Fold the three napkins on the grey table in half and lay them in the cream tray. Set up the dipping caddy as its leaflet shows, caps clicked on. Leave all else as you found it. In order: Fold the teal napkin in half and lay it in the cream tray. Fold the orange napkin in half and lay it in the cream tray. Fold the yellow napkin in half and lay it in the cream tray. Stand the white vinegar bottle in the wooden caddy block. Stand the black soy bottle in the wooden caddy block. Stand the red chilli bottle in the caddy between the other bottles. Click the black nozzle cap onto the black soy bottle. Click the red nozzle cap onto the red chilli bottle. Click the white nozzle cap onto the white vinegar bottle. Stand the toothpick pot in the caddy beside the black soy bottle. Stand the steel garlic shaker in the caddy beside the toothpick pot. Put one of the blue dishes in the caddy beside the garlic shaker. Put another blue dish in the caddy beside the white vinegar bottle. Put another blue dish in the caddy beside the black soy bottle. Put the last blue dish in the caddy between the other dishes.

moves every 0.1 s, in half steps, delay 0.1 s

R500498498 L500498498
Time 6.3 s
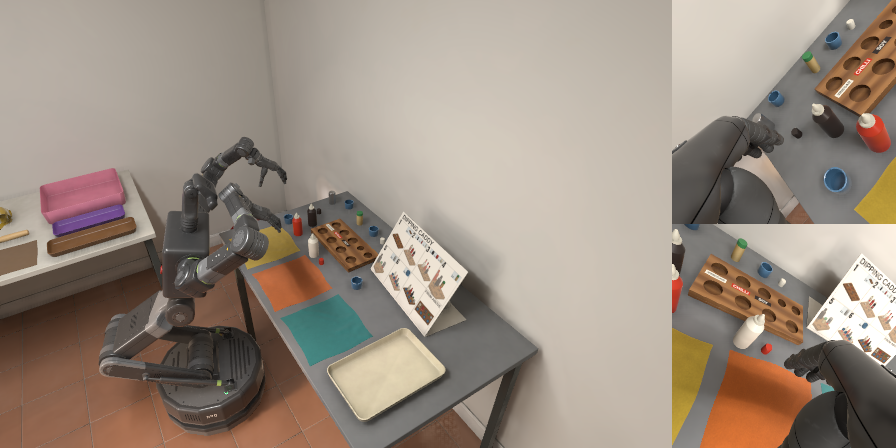C536 R418765608500600500597500524096t515488623i521606624m504606625r487607622l472604602e422721528 L417763699499600500403499476096t515512623i521394624m504394625r487393622l472396602e338758728

B500498500
B499493501
B499487503
L498494492 B499480505
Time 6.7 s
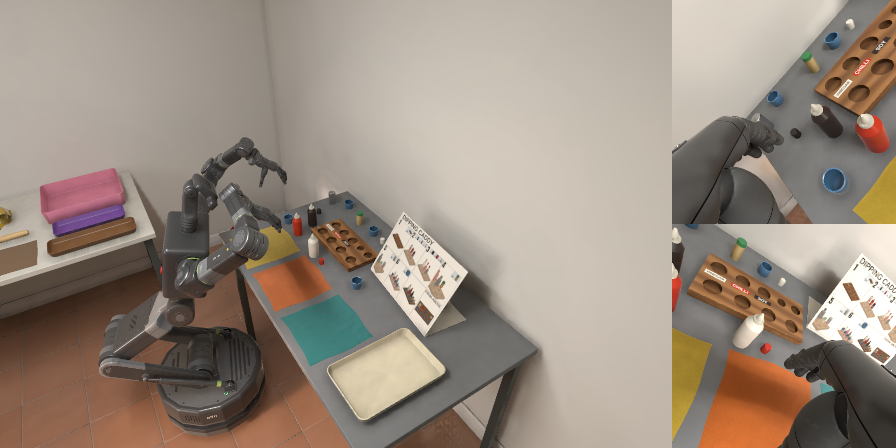C536 R419765606500600499597500524096t515488623i521606624m504606625r487607622l472604602e423721525 L417763697499600500403499475096t515512623i521394624m504394625r487393622l472396602e339758726

R498498492 B498472507
B497466508
B497460509
B497455510
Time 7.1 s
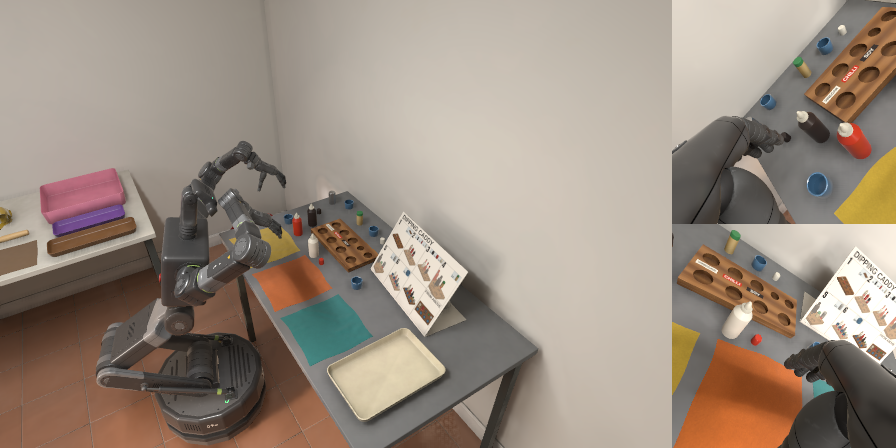C536 R420765596500600500597500526096t515488623i521606624m504606625r487607622l472604602e426722517 L417763687499600500404499474096t515512623i521394624m504394625r487393622l472396602e338758717

B497450511
B496444512
R499498496 B496439514
B496436515
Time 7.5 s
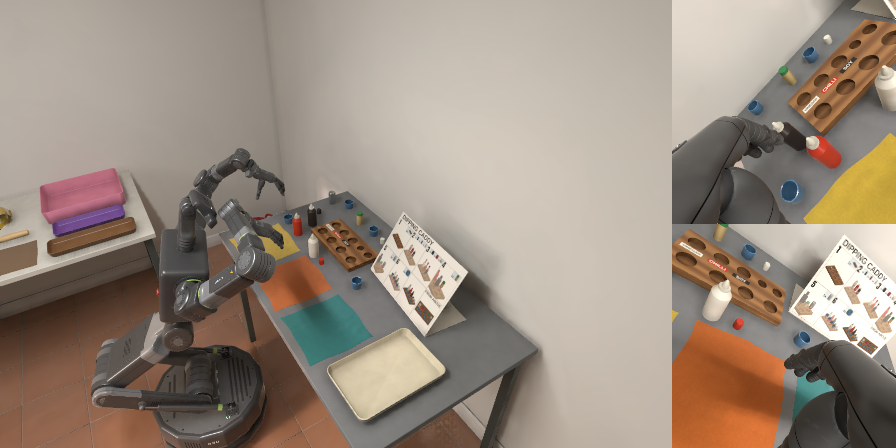C536 R424765577500600500596500529096t515488623i521606624m504606625r487607622l472604602e432721500 L417763668499600500405499470096t515512623i521394624m504394625r487393622l472396602e338758696

B496432515
B495430515
B495427517
B495426517
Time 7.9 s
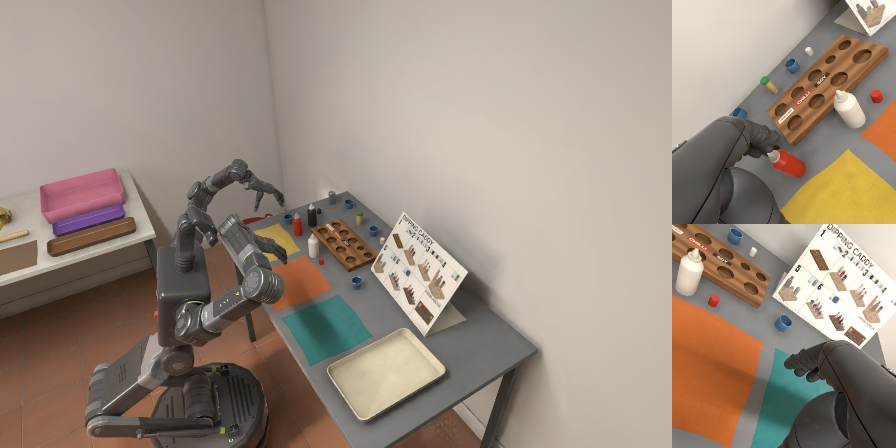C536 R430765553500600500594500534096t515488623i521606624m504606625r487607622l472604602e441721477 L419763644499600500406499466096t515512623i521394624m504394625r487393622l472396602e338758668

B495425517
B495426516
B495427516
B496427517
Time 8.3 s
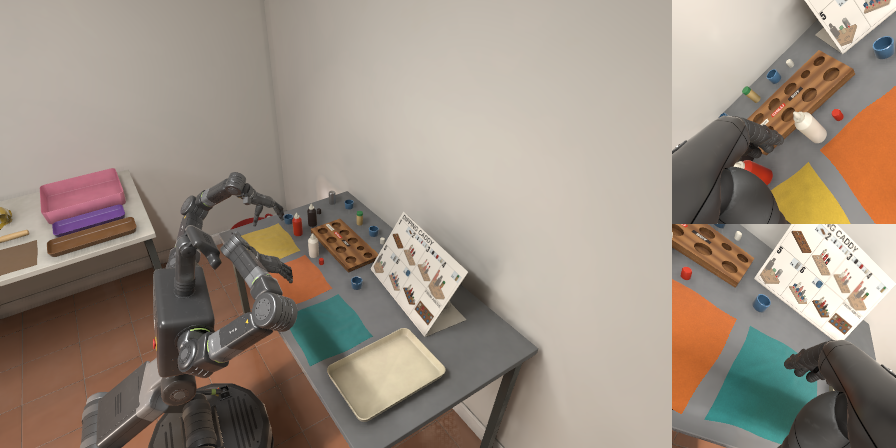C536 R438765524500600500592500539096t515488623i521606624m504606625r487607622l472604602e455721445 L422763614499600500408499461096t515512623i521394624m504394625r487393622l472396602e341758630

B496428517
B496431516
B495434515
B496438514
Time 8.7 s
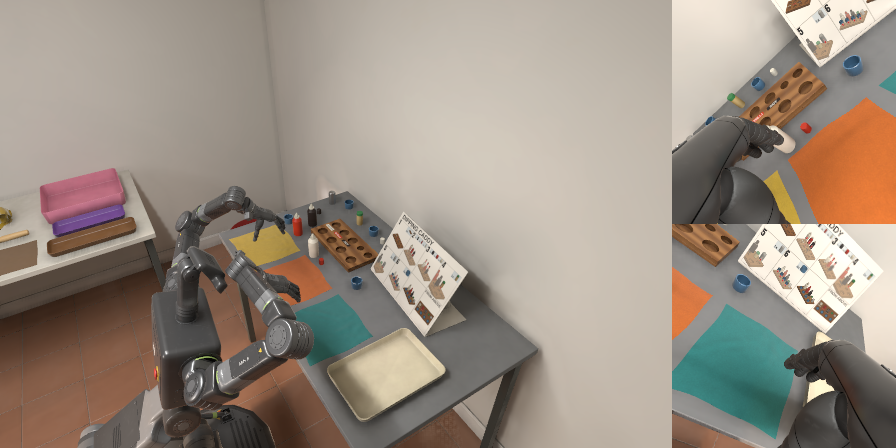C536 R446765503500600500590500543096t515488623i521606624m504606625r487607622l472604602e464721428 L426763592499600500410499457096t515512623i521394624m504394625r487393622l472396602e343758608

B496443513
B496447512
B497451511
B497458509
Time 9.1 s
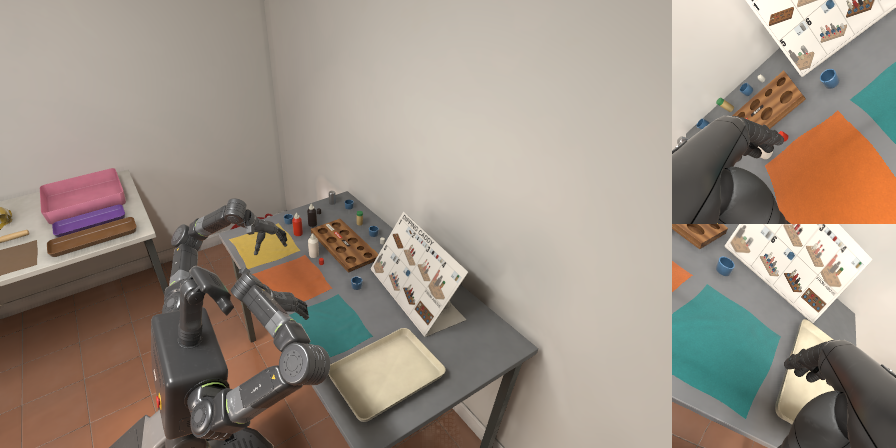C536 R454765482500600500588500547096t515488623i521606624m504606625r487607622l472604602e477721405 L431763570499600500412499453096t515512623i521394624m504394625r487393622l472396602e347758580

B497464508
B498470507
B499476505
B499483504
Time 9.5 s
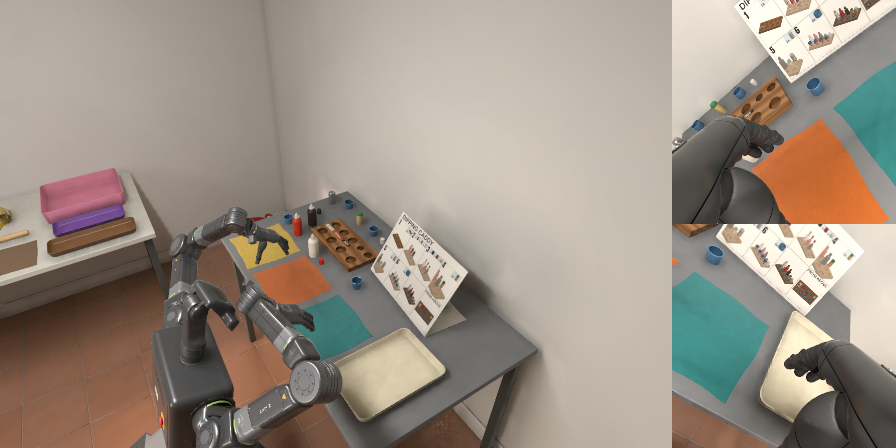C536 R458765471500600500588500548096t515488623i521606624m504606625r487607622l472604602e483721395 L433763559499600500413499451096t515512623i521394624m504394625r487393622l472396602e350758567

B499490502
hold
hold
hold
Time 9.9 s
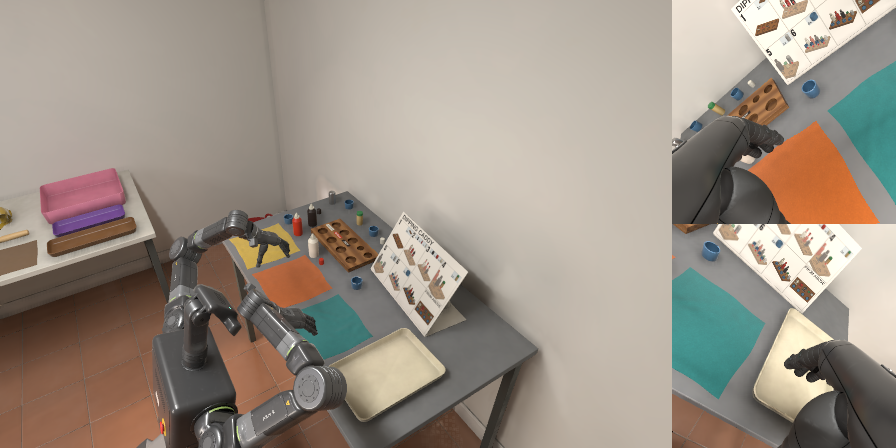C536 R459765469500600500587500549096t515488623i521606624m504606625r487607622l472604602e484721393 L434763556499600500413499451096t515512623i521394624m504394625r487393622l472396602e351758564

hold
hold
hold
B506500500
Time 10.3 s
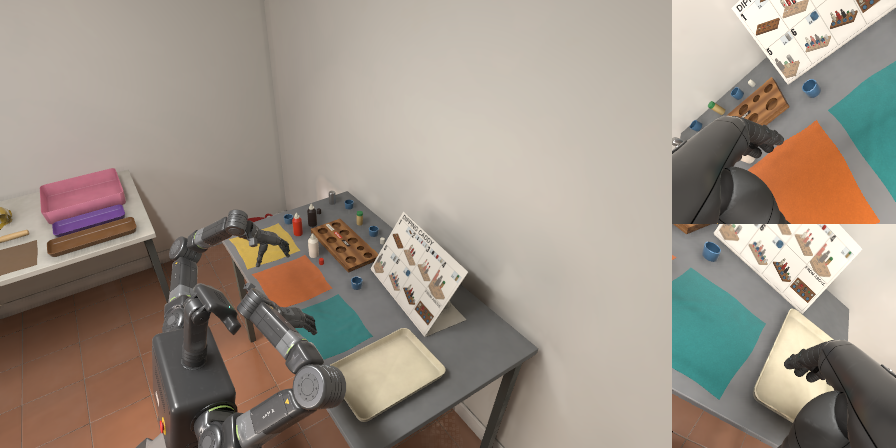C536 R459765469500600500587500549096t515488623i521606624m504606625r487607622l472604602e484721393 L434763557499600500413499451096t515512623i521394624m504394625r487393622l472396602e351758565

B518499500
B533499501
B543498501
B547498500
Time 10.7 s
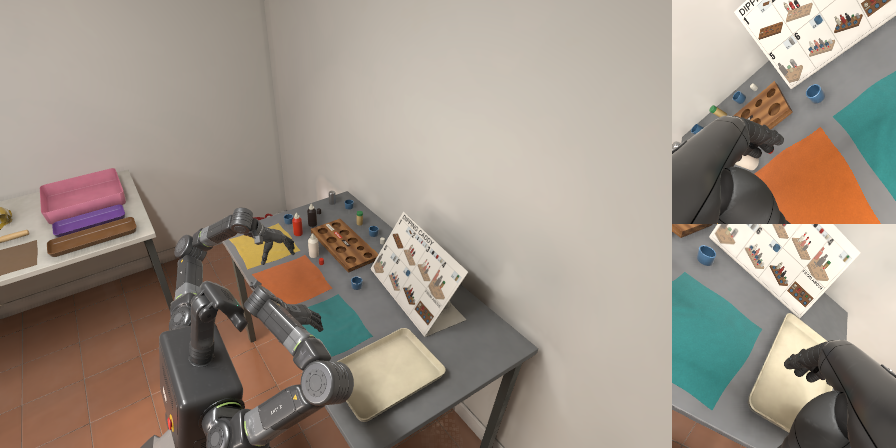C536 R466765473500600500587500549096t515488623i521606624m504606625r487607622l472604602e491721396 L441762561500600500413500451096t515512623i521394624m504394625r487393622l472396602e357758568

B544498500
B533499500
B518500501
hold
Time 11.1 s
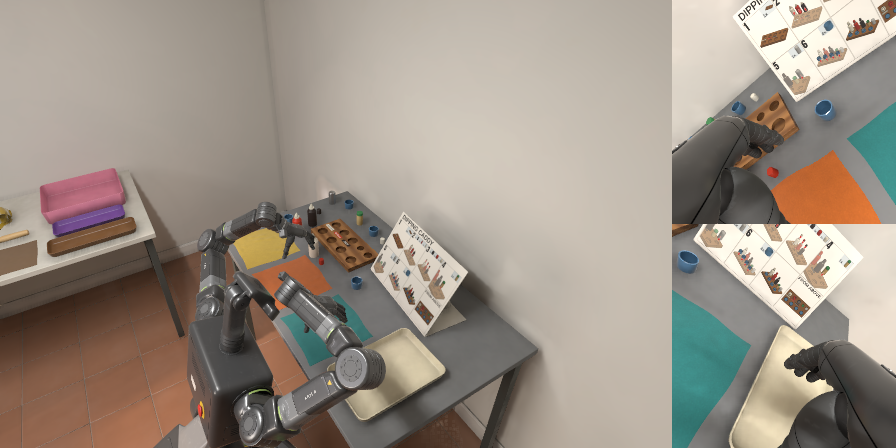C536 R484766482499600499587501549096t515488623i521606624m504606625r487607622l472604602e507721405 L458763569499600499413498451096t515512623i521394624m504394625r487393622l472396602e373758576

hold
hold
hold
hold
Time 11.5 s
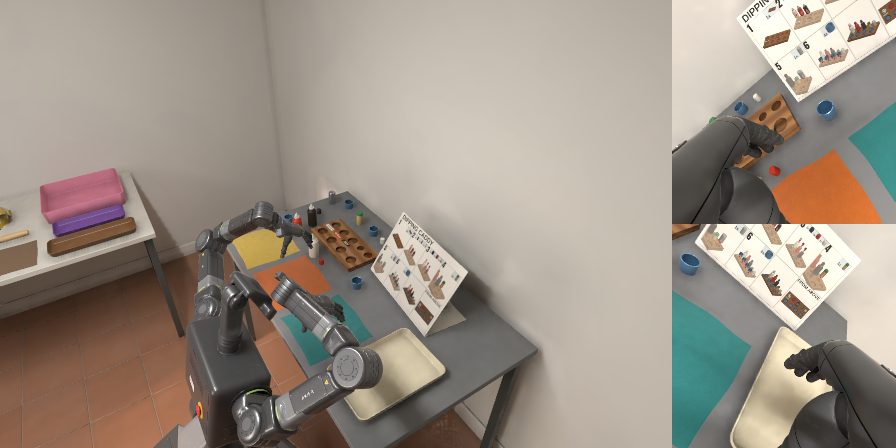C536 R482765481500600500587500549096t515488623i521606624m504606625r487607622l472604602e507721405 L456763569499600500413499451096t515512623i521394624m504394625r487393622l472396602e373758576

hold
hold
hold
hold
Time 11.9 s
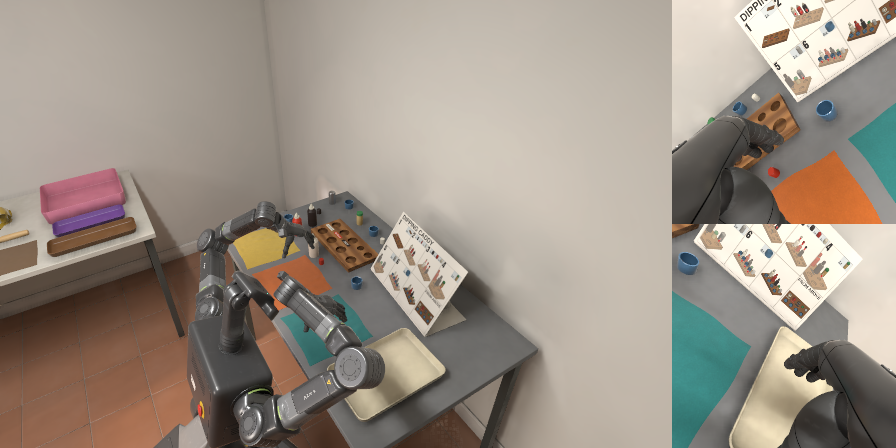C536 R482765481500600500587500549096t515488623i521606624m504606625r487607622l472604602e508721405 L457763569499600500413499451096t515512623i521394624m504394625r487393622l472396602e373758576

hold
hold
R502498500500498500500 L499498494500502500500
R505500503500496500500t500501500r500499500l500499500 L496500491500504500500t500499500r500501500l500501500
